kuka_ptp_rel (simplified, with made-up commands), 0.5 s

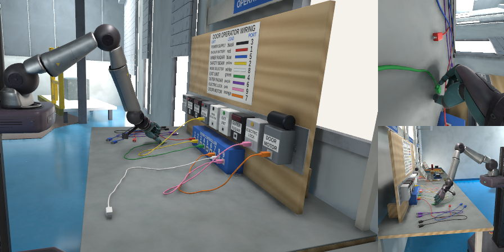R joints 8 61 17 100 -52 -32 -53, 629 157 14, 73 -2 -68, 2 100 0, 16, tips 15 25 125, 15 68 126, 6 43 74, -10 40 66, -21 39 59. Torso joints 720. Base. Camera 332 -1165 392, 31 93 -21, 95 -31 6

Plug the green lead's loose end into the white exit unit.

PTP_REL {A1 0.02, A2 0.06, A3 -0.01, A4 -0.07, A5 -0.08, A6 0.01, A7 0.05}
GRIP(6.5)
SET_thumb({thumb_x -0.1, thumb_y 5.9, thumb_z 0.0})
SET_index({index_x 1.2, index_y -5.5, index_z 0.1})
